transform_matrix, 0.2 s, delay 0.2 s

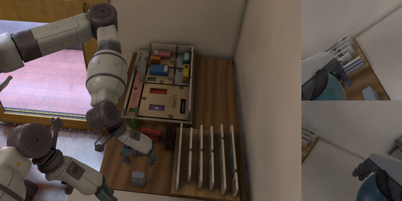R 652 -74 252, 1 -1 -100, 100 -5 1, 119, tips 21 -14 152, 30 130 154, 6 130 155. L 692 190 85, -2 3 -100, -96 -27 1, 38, tips 21 -18 153, 21 -98 155, 9 -54 93. Base. Camera 947 -425 1042, -23 68 -70, 95 33 0
right matrix: 0.053 0.999 0.007 0.652 0.999 -0.053 -0.006 -0.074 -0.006 0.007 -1.000 0.252; gripper: 0.119; thumb: 0.021 -0.014 0.152; index: 0.030 0.130 0.154; middle: 0.006 0.130 0.155
left matrix: 0.268 -0.963 -0.015 0.692 -0.963 -0.269 0.034 0.190 -0.037 0.005 -0.999 0.085; gripper: 0.038; thumb: 0.021 -0.018 0.153; index: 0.021 -0.098 0.155; middle: 0.009 -0.054 0.093
base: 0.000 0.000 0.000

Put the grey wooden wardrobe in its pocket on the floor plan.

right matrix: 0.052 0.999 0.004 0.651 0.999 -0.052 -0.006 -0.074 -0.006 0.005 -1.000 0.250
left matrix: 0.209 -0.978 -0.005 0.697 -0.978 -0.209 0.010 0.165 -0.011 0.003 -1.000 0.075; gripper: 0.037; middle: 0.009 -0.054 0.092
